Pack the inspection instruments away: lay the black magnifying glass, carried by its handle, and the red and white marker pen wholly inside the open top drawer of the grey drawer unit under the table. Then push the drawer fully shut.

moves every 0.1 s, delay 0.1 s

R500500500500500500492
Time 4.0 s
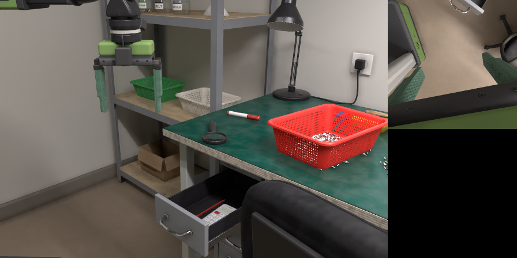C522 R462570445500600500600500497110e437503451

R503500507501500500500
R508500518503500500481
R515500534506500500500
R521499548508500500489
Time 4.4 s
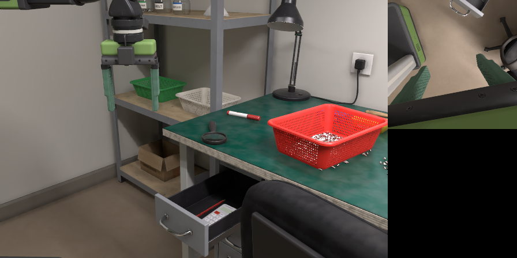C522 R463570449500600502600500497088e438503452

R525498557509499500500
R527497561510499500492
R528497562511499499500
R528496563511500499494
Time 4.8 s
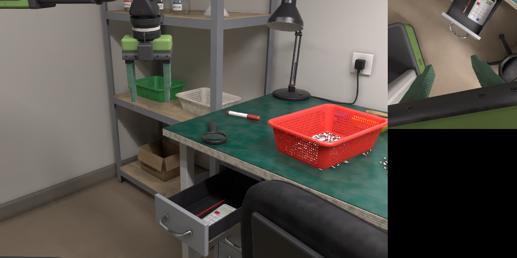C522 R472570468500599512600500498069e446503461

R527495562511500499500
R527494562511500500495
R528493562511500500500
R528493562511500500497
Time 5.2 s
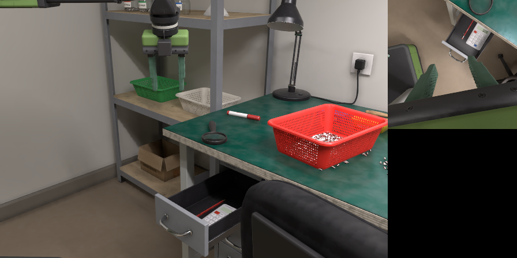C522 R481568489500597524600500498058e455503472

R528492562511499499500
R527491562511499499500
R527490562511500499500
R527490562511500500497
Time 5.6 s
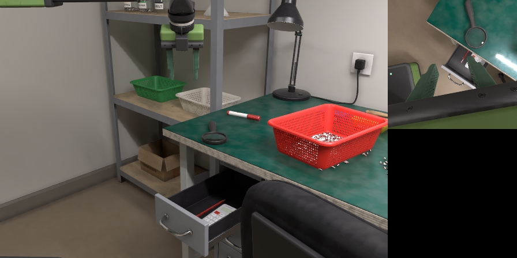C522 R491566510500593536600500499055e465503483

R528489562511500500500
R528488561511500500500
R528487561511500499500
R527487561511500499500
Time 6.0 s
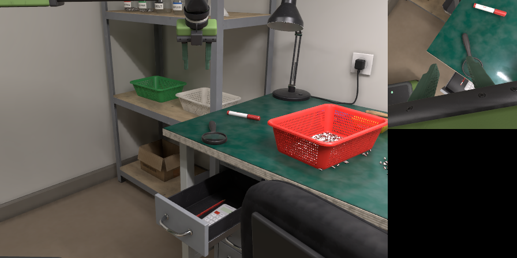C522 R500563531500588547600501499052e475503495

R526487558511500499500
R524487553510500500500
R520489544508500500500
R516491534506500500500
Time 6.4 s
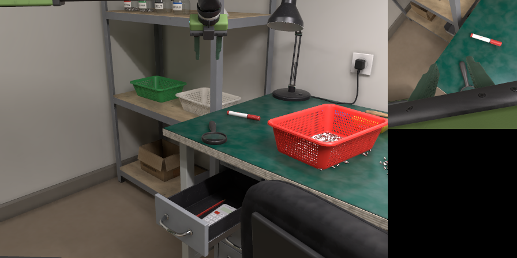C522 R509559551500582557600501500052e484503507

R510494523505500499500
R505496512503500499500
hold
hold
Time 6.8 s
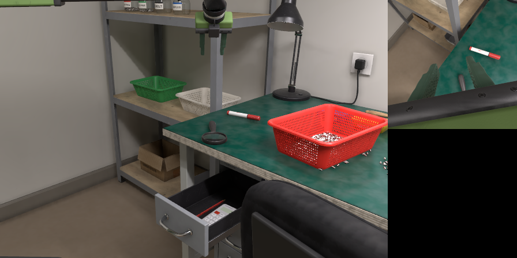C522 R512557558500579561600500500052e488504512

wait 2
R501502500
R501507500e501507500
R500514500e501513500
R500520500e500520500
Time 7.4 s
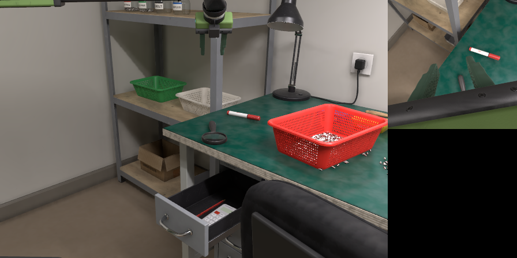C522 R513557558500579561600500500052e488504512

R500526500e500524501
R500531500e501527503
R500535500e501528505
R500534500e500528503
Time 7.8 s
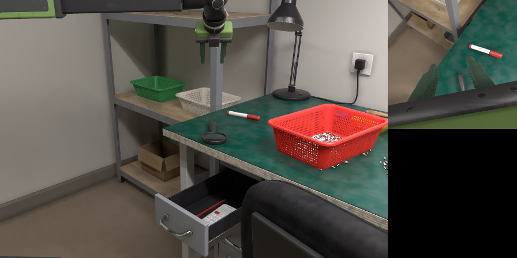C522 R513565558500580561600500500052e488512513

R500533500e501528502
R500531500e500528501
R500532500e500528502
R500532501e500528501
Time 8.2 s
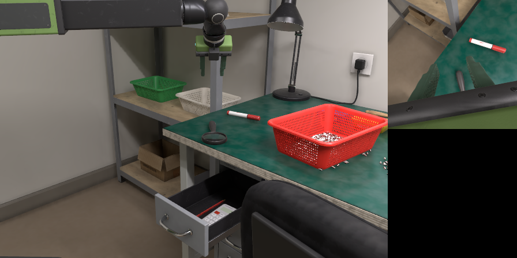C522 R513576558500580559600500500052e488522513

R500532500e500528501
R500532500e500528501
R500531500e500528500
R500532500e500528501
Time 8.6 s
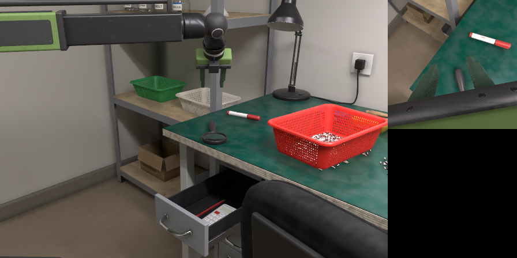C522 R513586558500580559600500500052e488532513

R500532500e500528501
R500532500e500528501
R500532500e500528501
R500531500e500528501
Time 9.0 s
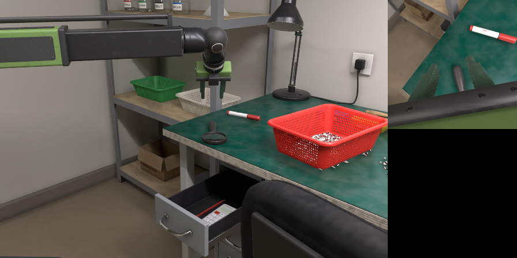C522 R513596558500581559600500500052e488542513

R500532500e500528501
R500531500e500528501
R500530500e500528500
R500527501e500528498
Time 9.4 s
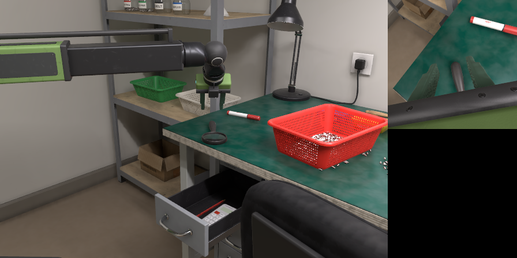C522 R513606558500580559600500500052e488552513

R500522500e500525497
R500516500e500518498
hold
hold
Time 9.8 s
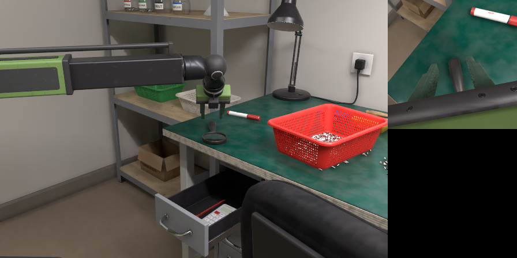C522 R513614558500579561600500500052e488561512

hold
R500504501497500500497
R501508502494500500493
R501512503491500500500
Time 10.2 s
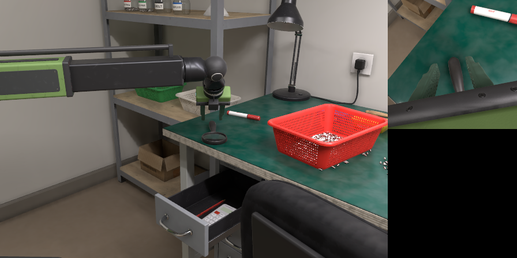C522 R513615558500580560600500500049e488562513

R501514502489500500500
R501514502489500500500
R501512501490500500497
R501509500492500500500
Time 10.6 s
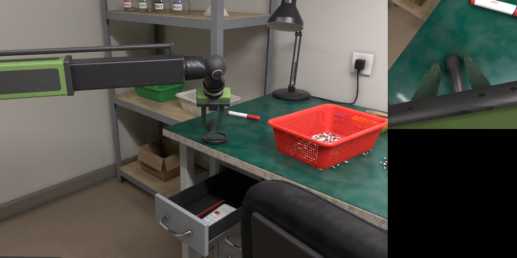C522 R513619559500586551600500500045e489562519

R500506500494500500500
hold
hold
hold
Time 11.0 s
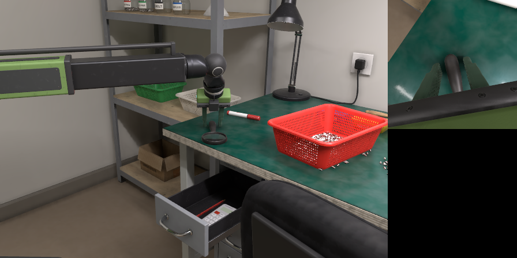C522 R513622559500590544600500500042e489562523

R500500500500500500460
R500500500500500500460
R500500500500500500467
hold
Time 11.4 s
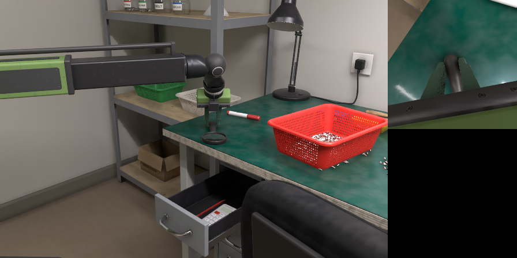C522 R513622559500590544600500500024e489562523

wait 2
R500497500
R500491500e501491500
R500482500e501483500
R500474500e501476500
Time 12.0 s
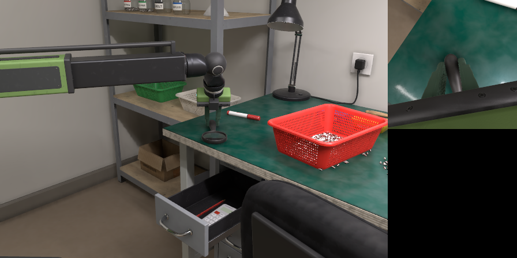C522 R513620559500590544600500500024e489561523

R500472500e501473500
R500475500e501475501
R500484500e501484502
Re501493501
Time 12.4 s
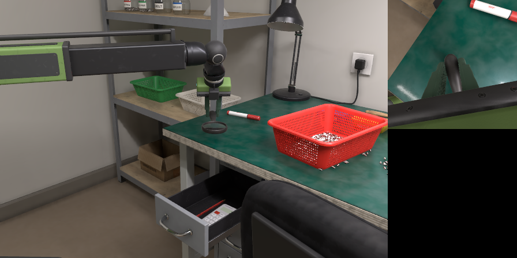C522 R513611559500590544600500500024e489552523

hold
hold
R500500496500504500500
R500500491500509500500
R501499484501515500500
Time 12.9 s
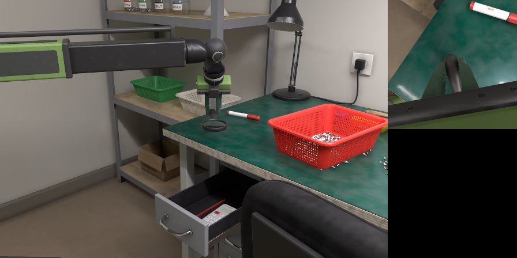C522 R513610559500590544600500499024e489550523

R501498479502520500500
R502497477502522500500
R501497476502523499500
R502497475502523499500
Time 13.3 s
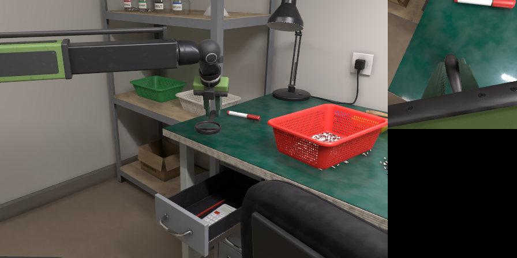C522 R513610553510589545598501478024e483550517

R502497474502524499500
R502497475502524499500
R501497475502523498500
R501497475502523498500
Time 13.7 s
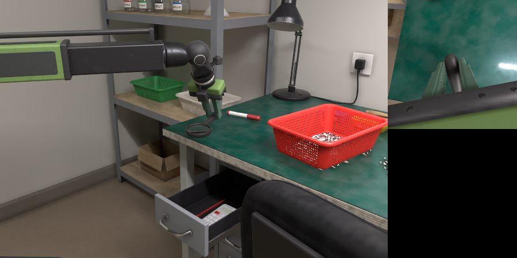C522 R514609544523587543587501452024e474550510

R502497474502523498500
R502497474502523498500
R502497473501523498500
R501497473501524497500
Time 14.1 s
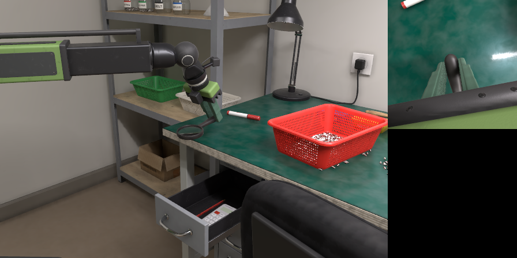C522 R515608535536585537571501429024e466550505

R501496473501524497500
R501496474501524497500
R501497473501523497500
R501497473501523498500
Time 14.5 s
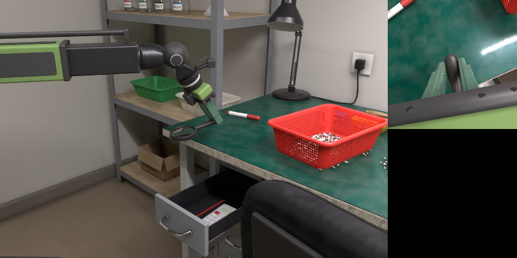C522 R515606526548583527548500412024e458550503

R500497473501523498500
R500496473500523497500
R500496472500524497500
R500496472500524497500
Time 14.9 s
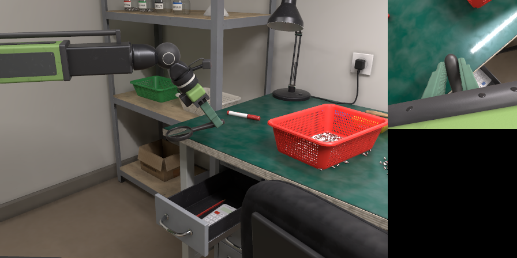C522 R515605516556582513522501403024e453550502

R500496472500524497500
R499496472499523497500
R499496472499523497500
R499496472499524497500
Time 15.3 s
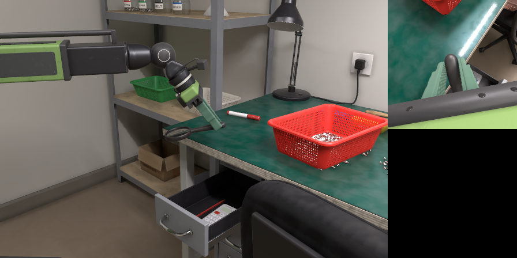C522 R515604506560580497494500400024e450550504

R499496472499524497500
R498496474499522497500
R498497477499519498500
R498497482499515498500
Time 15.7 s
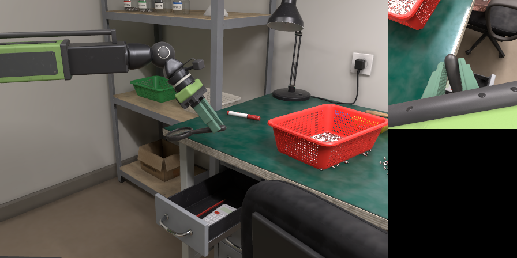C522 R515602497560577480467500406024e450550505

R499498486499512499500
R499499492
hold
R500500499500501500500
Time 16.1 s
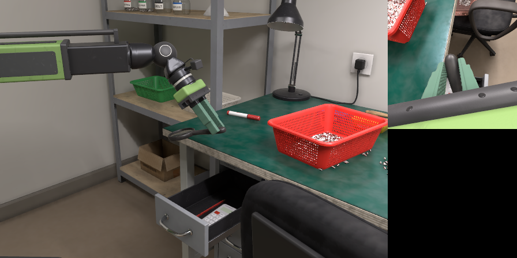C522 R515601491557576470453500412024e452550506

hold
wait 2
R499503500
R499506500e500506500
R500511501e500512500
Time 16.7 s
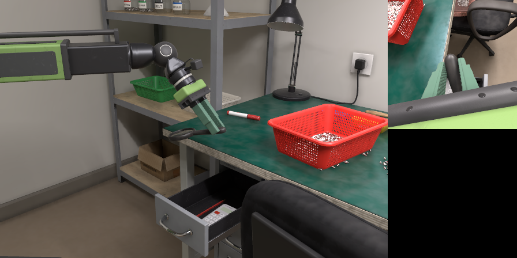C522 R515601491557576469452500412024e452550506

R500516501e501516501
R500522501e501521500
R500527500e501525499
R500531500e503527499
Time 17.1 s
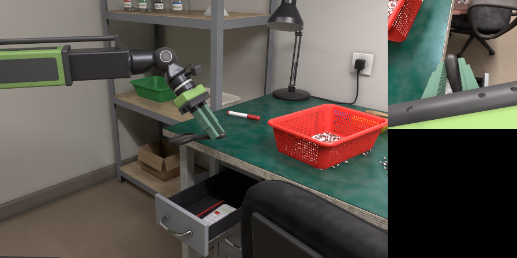C522 R515606491557576469452500412024e452555506

R500535500e504528498
R499535500e504528499
R500532500e502528499
R500532500e501528500
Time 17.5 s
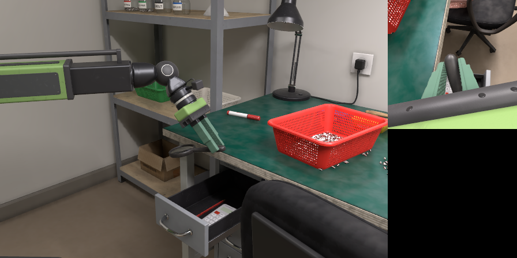C522 R515617491556577470452500412024e453565506

R500531500e501528500
R500533500e502528500
R500532500e501528500
R500532501e501528500
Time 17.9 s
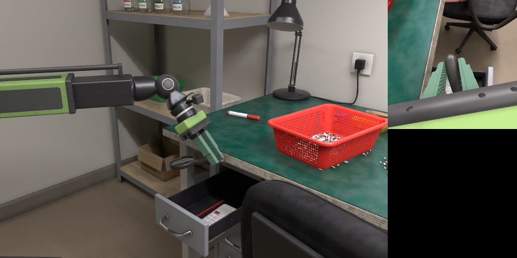C522 R515627491556577470452500412024e453575506

R499532501e501528500
R499532501e501528500
R500532500e501528500
R500532500e502528500
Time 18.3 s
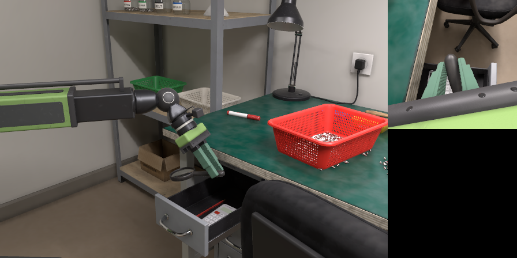C522 R514637491556577470452500412024e453585506

R500532500e501528500
R500531500e501528500
R500531500e501528500
R500532500e501528500
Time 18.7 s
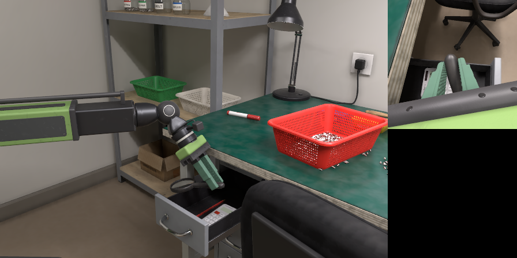C522 R515647491556577470452500412024e453595506

R500532500e501528500
R500532500e501528500
R500531500e500528500
R499532500e501528500
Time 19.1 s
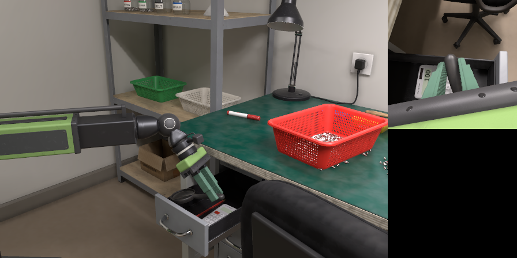C522 R515657491556577470452500412024e453605506

R499532501e501528500
R500531501e501528500
R500529501e500528501
R500525500e497528502
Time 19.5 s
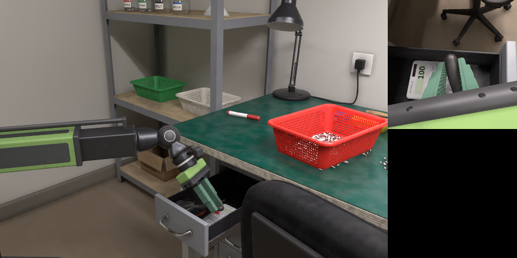C522 R514667491556577470452500412024e453615506

R500519500e498522501
R500513500e499514501
Re500507500
hold
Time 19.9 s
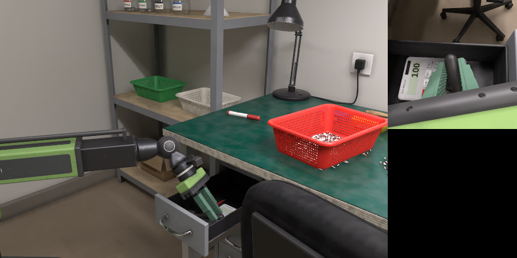C522 R515674491557576469452500412024e452623506

hold
R500504501501499503500
R501507503502498504500
R501509503503497506500
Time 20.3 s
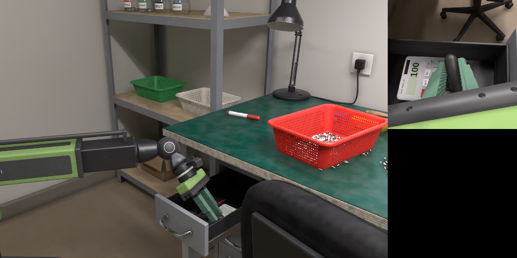C522 R515675491557576469452500412024e452624506

R501509503503498506500
R500508502503498505500
R500506501502499504500
hold
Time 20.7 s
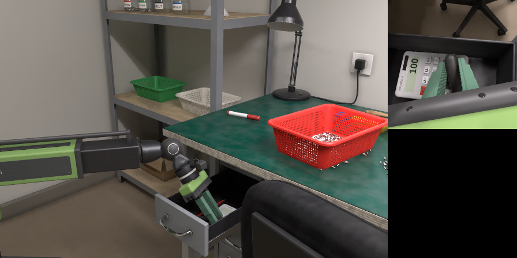C522 R515678492553581473455500411024e455624505

hold
hold
hold
R500500500500500500516
hold
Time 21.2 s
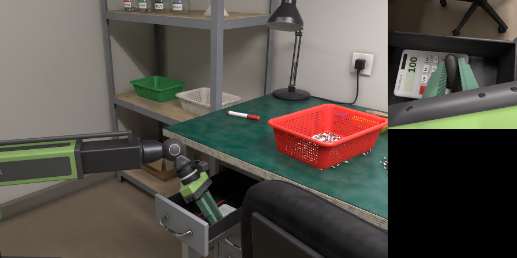C522 R515678492551582474455500411024e456624504

hold
hold
R500499500500500499500
R500496500499500497500
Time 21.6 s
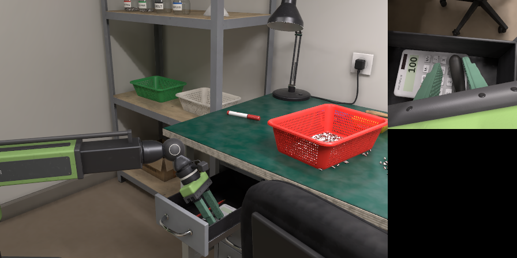C522 R515678492551582474455500411040e456624504

R499493501498500495500
R498490502497500494500
R494493504
R490499507499500499500
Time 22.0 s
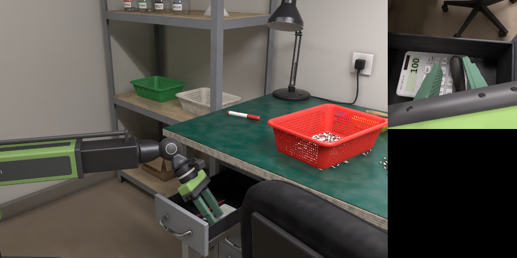C522 R514676492556578473455500411040e453624505

R489503507501500502500
R493504505
hold
R499501501
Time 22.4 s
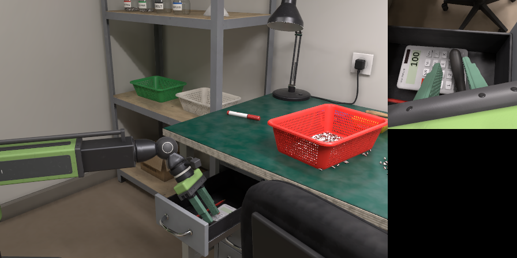C522 R511677494555579473455500411040e450624507

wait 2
R500499500
R500496500e500496500
R500490500e500491500
R500484500e500484500
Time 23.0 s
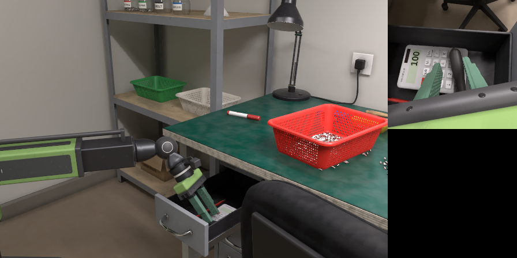C522 R511676495555579473455500411040e450623507

R500478500e500479500
R500473500e499475501
R500468500e497473501
R500465500e496472502
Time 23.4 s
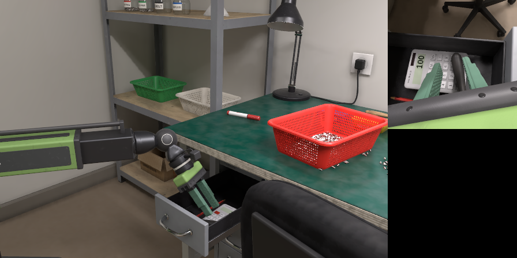C522 R511669494555579473455500411040e450617507

R500465500e497472502
R500467500e498472501
R500467500e499472501
R500468500e500472500
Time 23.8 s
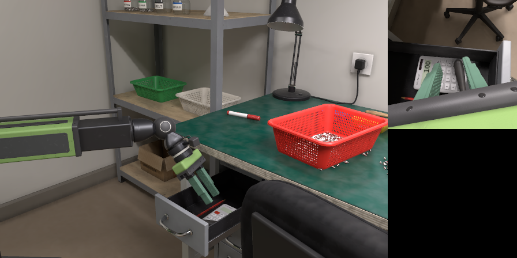C522 R511658494556578472455500411040e449607507

R500468500e500472500
R500469500e500472500
R500469500e500472500
R500469500e500472500
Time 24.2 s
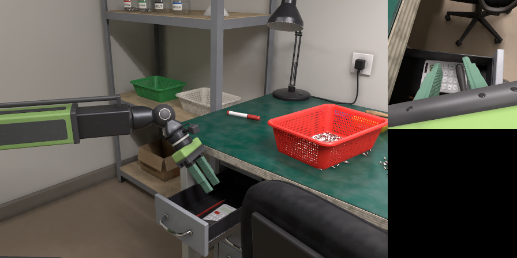C522 R511648494556578472455500411040e449597507

R500469500e500472500
R500468500e499472501
R500468501e500472501
R500468501e499472501
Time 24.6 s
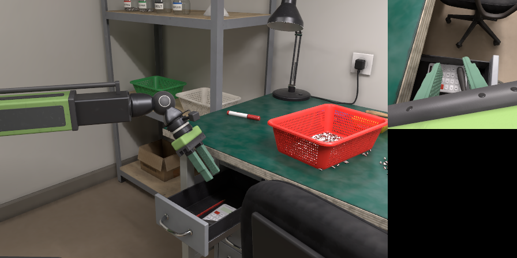C522 R511638494556578472455500411040e449587507

R500468500e500472500
R500468500e500472500
R500469500e500472500
R500468500e500472500
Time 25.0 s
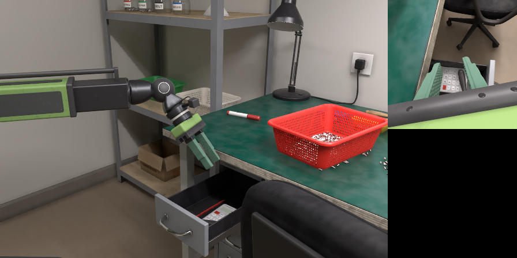C522 R511628495556578472455500411040e449577507

R500470500e501472500
R500473500e502472499
R501478500e504475499
R501485500e503483499
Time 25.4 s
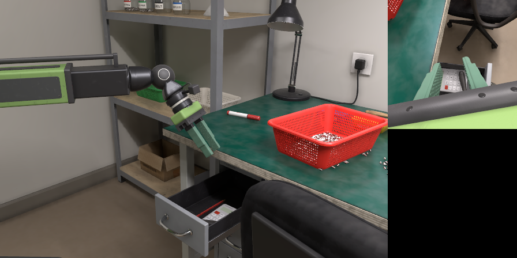C522 R511618495555579473455500411040e450567507

R500492500
hold
hold
hold
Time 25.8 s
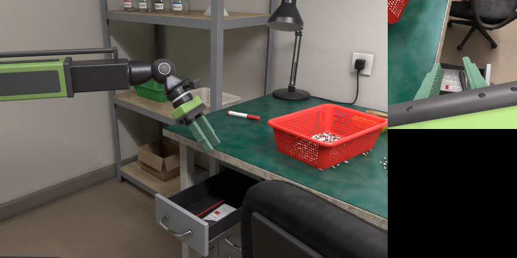C522 R511616495555579473455500411040e450563507

R505499513500499500503
R510499526500498499506
R517498544
R520498556501497498500
R523498565501497498500
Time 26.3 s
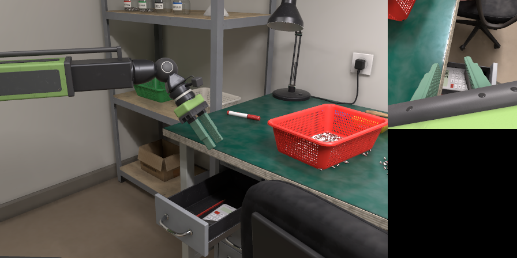C522 R514615502556579474457501410046e453563513

R523498567502496498504
R524498567502496498500
R523498567502496499500
R523499568502496499500
